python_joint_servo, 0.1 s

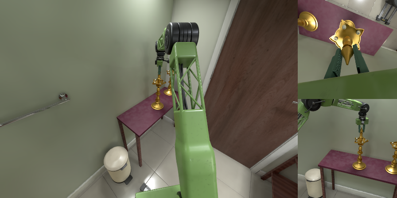R joints 4 39 69 0 72 103, 984 -68 1110, 0 0 -100, -96 29 0, 31. Torso joints 566. Base. Head -9 35. Camera 27 182 1504, 81 -12 -58, -15 -99 0
arm.servo_j([0.072, 0.687, 1.200, -0.003, 1.252, 1.797])
arm.gripper.move(0.031)
torso.move(0.566)
base.move(0.000, 0.000, 0.000)
head.move(-0.150, 0.619)

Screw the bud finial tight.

arm.servo_j([0.072, 0.687, 1.197, -0.003, 1.255, 1.797])
arm.gripper.move(0.041)
head.move(-0.148, 0.620)
